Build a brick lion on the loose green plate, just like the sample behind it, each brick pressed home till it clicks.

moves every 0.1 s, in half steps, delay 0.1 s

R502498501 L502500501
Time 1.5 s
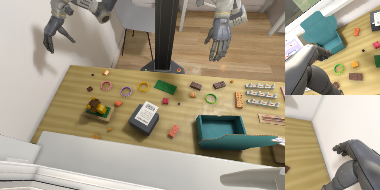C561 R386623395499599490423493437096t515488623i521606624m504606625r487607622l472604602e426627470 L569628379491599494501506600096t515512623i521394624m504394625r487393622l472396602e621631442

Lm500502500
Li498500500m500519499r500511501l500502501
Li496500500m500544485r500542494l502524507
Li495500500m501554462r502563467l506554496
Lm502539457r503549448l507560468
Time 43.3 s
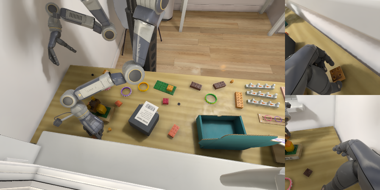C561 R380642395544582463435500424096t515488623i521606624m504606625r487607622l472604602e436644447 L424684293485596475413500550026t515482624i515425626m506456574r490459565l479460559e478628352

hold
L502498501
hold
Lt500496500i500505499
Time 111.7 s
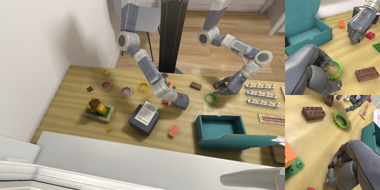C561 R537690338500600500600500499003t518533606i518558608m506543572r490541564l479539558e471625399 L588675353447582522540501592023t516480624i515426626m506457574r490460566l479461559e583646426

Rt500505497m500500497r500500497
Rm500500497r500500497l500500498
R500492503m500500497r500500497l500500498
R499480504
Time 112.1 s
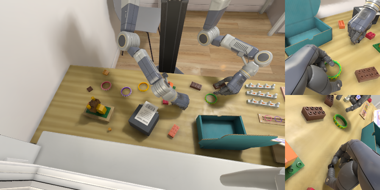C561 R538689338500600500600500499003t518533606i518558608m506543568r490540560l479539555e471625399 L588675353447582522540501592023t516480624i515426626m506457574r490460566l479461559e583646426

R495468509m500500497r500501497l500501498e480496500
R490460520
R482452536m500500497r500501498l500501498
R475444557
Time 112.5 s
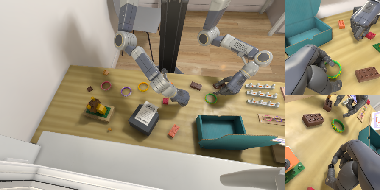C561 R536681342500600499600500499003t518533606i518558608m506543565r490541558l479541553e465626402 L588675353447582522540501592023t516480624i515426626m506457574r490460566l479461559e583646426

R468442569m500501498r499501498l500501498
R466446575
R466456575
R468466569
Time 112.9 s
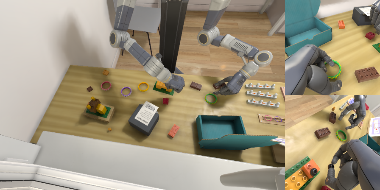C561 R528670357501600499600499499003t518533606i518558608m506544563r490542556l478542551e457633415 L588675353447582522540501592023t516480624i515426626m506457574r490460566l479461559e584646426

R475486554
R486510534
R494518518
hold
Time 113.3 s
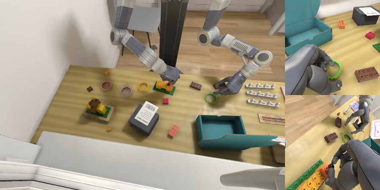C561 R525670365501600499600499499003t518533606i518558608m506544563r490542556l478542551e456637424 L588675353447582522540501592023t516480624i515426626m506457574r490460566l479461559e584646426

hold
hold
R502510501504500501500
R502520501506500499500
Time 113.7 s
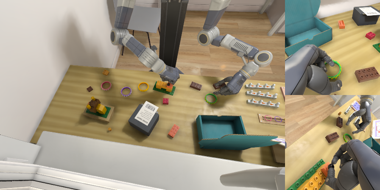C561 R525671366500600501600500499003t518533606i518558608m506544563r490542556l478542551e456637423 L588675353447582522540501592023t516480624i515426626m506457574r490460566l479461559e584646426

R500516500e497496495
R498506499
R498502499
hold
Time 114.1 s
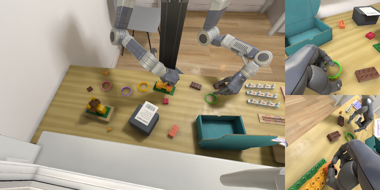C561 R525673365501600502600499499003t518533606i518558608m506544563r490542556l478542551e456636423 L588675353447582522540501592023t516480624i515426626m506457574r490460566l479461559e584646426

hold
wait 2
R500506503
R500508503
R499506502
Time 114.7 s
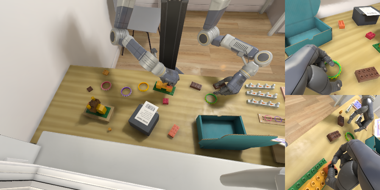C561 R525674365501600502600499499003t518533606i518559608m506544563r490542556l478542551e456636423 L588675353447582522540501592023t516480624i515426626m506457574r490460566l479461559e584646426

R499504502
hold
hold
R499506502
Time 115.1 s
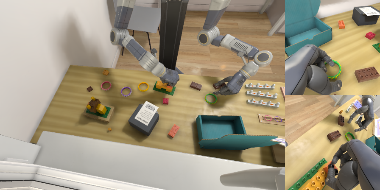C561 R525674365501600502600499499003t518533606i518559608m506544563r490542556l478542551e456636423 L588675353447582522540501592023t516480624i515426626m506457574r490460566l479461559e584646426

R499508502
hold
hold
R499502502
R499496502t499503498i501495498r500501500
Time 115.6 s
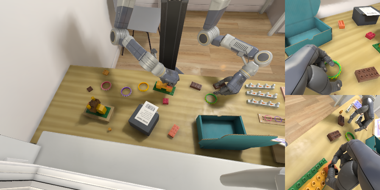C561 R525674365501600502600499499003t518533606i518559608m506544563r490542556l478542551e456636423 L588675353447582522540501592023t516480624i515426626m506457574r490460566l479461559e584646426

Rt500501499i501498499
Rt500499500i500501500r500499500
R500498503t500497500i499502500r500499500
Rt500496500i499504500
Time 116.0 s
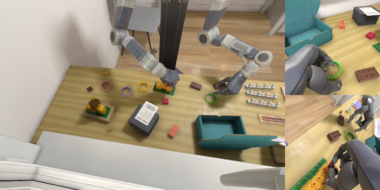C561 R525674365501600502600499499005t518532606i518559608m506544563r490542556l478542551e456636423 L588675353447582522540501592023t516480624i515426626m506457574r490460566l479461559e584646426

Rt500496500i499506500m500499504r500500503l500500502
Rm500500506r500499503l500499503
Rm500500506r500499507l501498506
R498496503m500500506 L500498503500502500500t499504500i499496500
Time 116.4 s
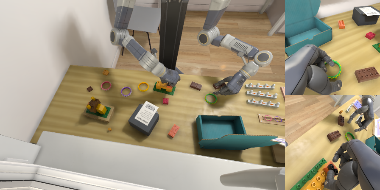C561 R525674365501600502600499499012t518528606i517565608m506544569r490541560l478540555e456636423 L588675353447582522540501592023t516480624i515426626m506457574r490460566l479461559e584646426

R488482503m500499505l500500503 L508496506498512499500t499513500i499488500
R472470506m500500504r500500502l500500502 L515494510498524496500t500519500i500481499
R441478510r500500502 L517492511498530493500t500515500
R412492518r500500502 L515492510496534492500i500493500
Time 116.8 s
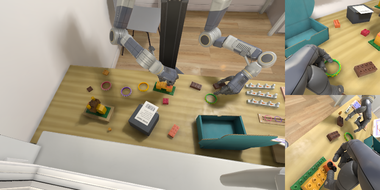C561 R518669366500600502600500499012t518528606i517566608m506544574r490540565l478540558e454637425 L591674355454584528553501585049t515497624i515409625m506457574r490460566l479461559e585645420

R397504521l501500501 L514494511495536493500i500498500
R396512520 L513494510495534493500
R404514519e483502538 L511494509497532495500
R415514517 L512492507495530496500e536494490
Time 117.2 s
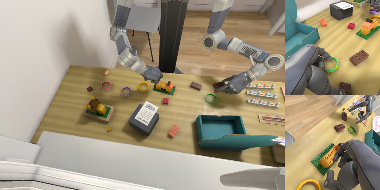C561 R496671370501600502600499499012t518528606i517566608m506544574r490540566l479540559e451639437 L594673357466587536573500568053t515500624i515407625m506457574r490460566l479461559e589643414

R428512514 L512492507495530496500e558496507
R444508512 L513494510494532495500e565492511
R463504509 L511496511494534495500e564488509
R482502504 L514496511494534498500e563486507
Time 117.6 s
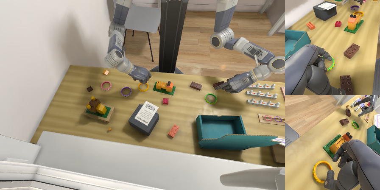C561 R484673372501600502600499499012t518528606i517566608m506544574r490540566l479540559e449638441 L597672359479590539588500548053t515500624i515407625m506457574r490460566l479461559e602642416

L516496512494532498500e560484504
L516494512494530498500e555482505
L513494513497524498500e542484502
Le520492500
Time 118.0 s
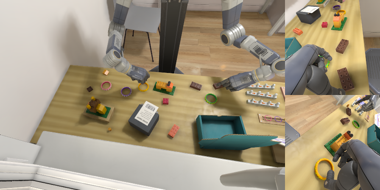C561 R483674372501600502600499499012t518528606i517566608m506544574r490540566l479540559e449639441 L601671361488591539596500530053t515500624i515407625m506457574r490460566l479461559e611639416

L500498503
hold
hold
L497518508499500502500e500502510
L495538516e501504518
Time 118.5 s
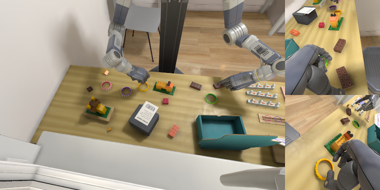C561 R483674372501600502600500499012t518528606i517566608m506544574r490540566l479540559e449639441 L601672361489591539596500527053t515500624i515407625m506457574r490460566l479461559e614638417

L495548519e495506522
L494550518
L493542515
L496530512
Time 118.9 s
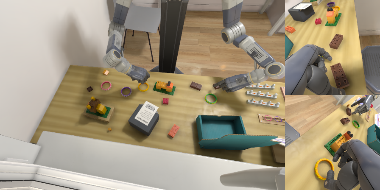C561 R483674372500600502600500499012t518528606i517566608m506544574r490540566l479540559e449638441 L600682365488591539596501527053t515500624i515407625m506457574r490460566l479461559e612640421

L499514507
hold
hold
Lt500495500i500505500
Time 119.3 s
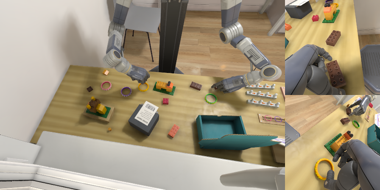C561 R483674372501600502600500499012t518528606i517566608m506544574r490540566l479540559e449638441 L600685366489591539596500527053t515499624i515407625m506457574r490460566l479461559e611640422

Li500506500
Lt500495500i500506500
Lt500495500i500506500
Lt500495500i500506500
Lt500495500i500506500
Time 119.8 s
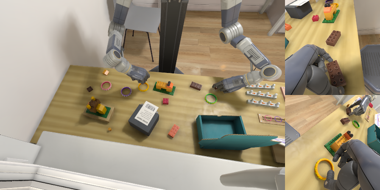C561 R483674372501600502600500499012t518528606i517566608m506544574r490540566l479540559e449638441 L600685366489591539596500527042t515493624i515415625m506457574r490460566l479461559e611640422

Lt500498500i500503500
Lt501493500i501507500m500500498r500500499l500500499
Lt501488500i501512500m500500497r500500497l501500497
Lt501486499i501513499m500500497
Lt501486499i501514499m500500497r500500497l501499497
Lm500500497r500500497
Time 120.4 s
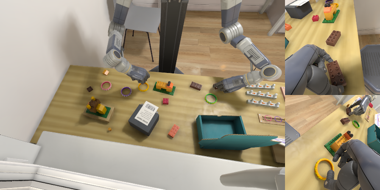C561 R483674372501600502600500499012t518528606i517566608m506544574r490540566l479540559e449638441 L600685366489591539596501527039t515491624i515418625m506456571r490460563l479461557e611640422

L499496502t500486499m500500497l500500498
L496482502m500500497r500500497l500500498
L488468503
L463458502500494500500m500500497r500499497l500499498
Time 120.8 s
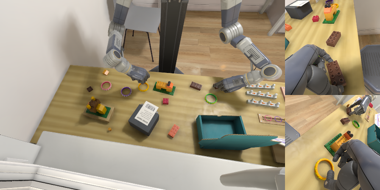C561 R483674372500600502600500499012t518528606i517566608m506544574r490540566l479540559e449638441 L599682366489591539596500527039t515491624i515418626m506456567r490460560l479460554e611640422

L438456502500486500500
L421464504500476500500m500500497r500499498l500499498
L412472505500468500500
L408474504500466500500
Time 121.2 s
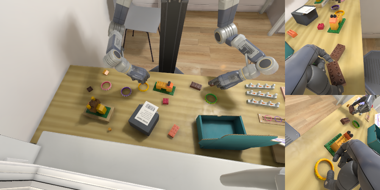C561 R483674372500600502600500499012t518528606i517566608m506544574r490540566l479540559e449638441 L585674366484591537592500540039t515491624i515418626m506456564r490459557l478459552e600644428

L408476504500466500500t501486499m500499499r500499499l500499499
L409478502500464500500
L409478502500464500500
L408478504499466502500
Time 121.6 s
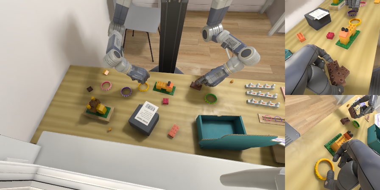C561 R483674372501600502600500499012t518528606i517566608m506544574r490540566l479540559e449638441 L564669366475591532578500563039t515491624i515418626m506455563r490458556l478458551e585646436

L408478504499466502500
L408478504500466500500e440490547
L409478505500464500500e446486546
L409478502499464502500e456484547
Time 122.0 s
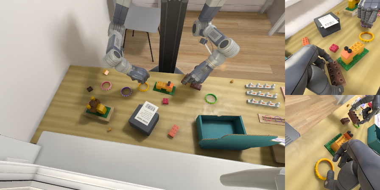C561 R483674372501600502600499499012t518528606i517566608m506544574r490540566l479540559e449638441 L543665366467591524559500581039t515491624i515418626m506455563r490458556l478458551e573644447

L409482505499468502500e468486541
L415488504500474500500e479490527
L425500502500482500500
L452514500
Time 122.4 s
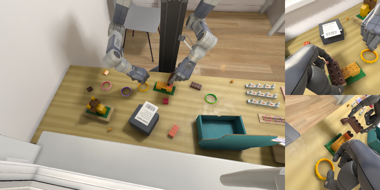C561 R483674372501600502600499499012t518528606i517566608m506544574r490540566l479540559e449638441 L524661366463591516540500592039t515491624i515418626m506455563r490458556l478458551e568642452

L478524503
L495516503
hold
L502500501
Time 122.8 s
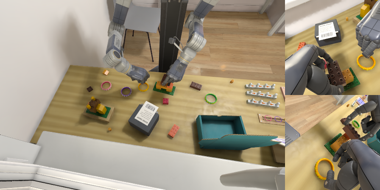C561 R483674372501600502600499499012t518528606i517566608m506544574r490540566l479540559e449638441 L519665366462591515538500593039t515491624i515418626m506455563r490458556l478458551e567641454

L502500501
hold
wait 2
L504500501
hold
